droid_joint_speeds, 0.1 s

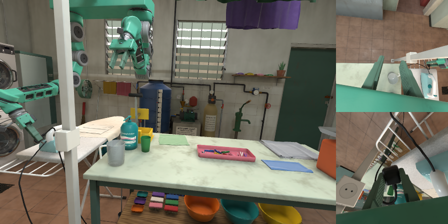R joints 4 -16 30 67 67 -118 -118, 348 -150 164, -21 47 -86, -48 -81 -33, 35. L joints 9 -67 62 132 48 -119 -151, 321 254 535, 52 -5 -85, -10 -99 0, 40. Torso joints 627. Base. Camera 990 616 488, -97 -18 -18, -19 98 5

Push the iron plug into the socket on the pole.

[0.15, 0.27, 0.03, -0.47, 0.58, -0.26, 0.50, 1.00, 0.00, 0.00, 0.00, 0.00, 0.00, 0.00, 0.00, 0.62, 0.000, 0.000, 0.000, 0.00]
